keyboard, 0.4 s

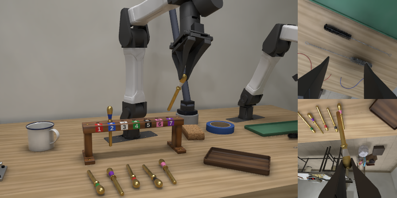R 96 87 764, -2 86 -50, 94 19 29, 17. L 618 236 989, -1 100 1, 88 1 48, 75. Camera 348, 0 19 98, 100 -1 0

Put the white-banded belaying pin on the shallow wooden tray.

R> d60 f23 s7 i7 q14 j2 x10
